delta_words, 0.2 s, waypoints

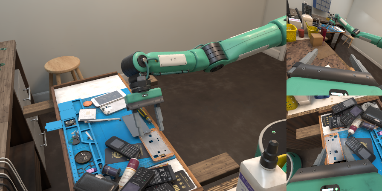R -6 517 612, 19 80 -57, -94 -1 -33, 56. L 663 409 446, -88 25 41, 38 -15 91, 110. Camera 572, -3 54 84, 100 6 0

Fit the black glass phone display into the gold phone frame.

R left 19 up 10 away 31 cw 1 open 7 L right 0 tipaway 0
